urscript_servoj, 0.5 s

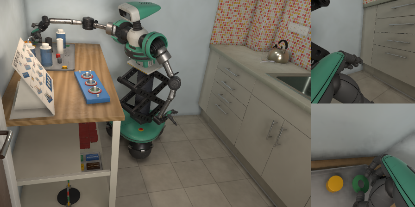R joints 113 60 -96 50 60 -73 63, 632 -638 866, 0 0 -100, 37 -93 1, 20, tips 17 22 106, 17 70 107, 6 45 65, -10 42 58, -21 41 52. L joints -7 35 -39 61 59 -100 -125, -112 350 433, -77 32 -55, 60 63 -48, 96, tips 15 12 123, 21 -106 124, 4 -106 125, -13 -107 122, -28 -104 102. Torso joints 129. Base. Camera 1341 1540 1532, -62 -63 -47, -75 66 12
servoj([1.9797, 1.0461, -1.6835, 0.8746, 1.0524, -1.2747, 1.0985]) # right
rq_move(202) # right
set_thumb([0.017, 0.022, 0.106]) # right
set_index([0.017, 0.070, 0.107]) # right
set_middle([0.006, 0.045, 0.065]) # right
set_ring([-0.010, 0.042, 0.058]) # right
set_little([-0.021, 0.041, 0.052]) # right
servoj([-0.1293, 0.6173, -0.6730, 1.0608, 1.0309, -1.7406, -2.1741]) # left
rq_move(0) # left
set_thumb([0.015, 0.012, 0.123]) # left
set_index([0.021, -0.106, 0.124]) # left
set_middle([0.004, -0.106, 0.125]) # left
set_ring([-0.013, -0.107, 0.122]) # left
set_little([-0.028, -0.104, 0.102]) # left
set_torso([0.129])
set_base([0.000, 0.000, 0.0000])

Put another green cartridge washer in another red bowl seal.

servoj([2.1779, 1.0028, -1.6381, 0.8835, 1.0215, -1.4690, 0.9802]) # right
rq_move(242) # right
set_thumb([0.017, 0.026, 0.105]) # right
set_index([0.018, 0.066, 0.106]) # right
set_ring([-0.010, 0.042, 0.057]) # right
set_little([-0.021, 0.040, 0.053]) # right
servoj([-0.1307, 0.6188, -0.6723, 1.0641, 1.0314, -1.7409, -2.1726]) # left
set_base([0.000, 0.000, -0.0001])
